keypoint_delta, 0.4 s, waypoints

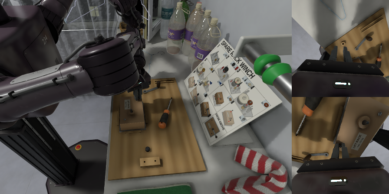R -36 546 526, 0 100 0, -87 0 -49, 8. L -59 471 729, 0 100 0, 82 0 -58, 19. Base. Camera 626, 0 72 69, 100 0 0

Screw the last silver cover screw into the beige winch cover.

R499500502494499476507499520 L500500500500499501500499501 B500501500
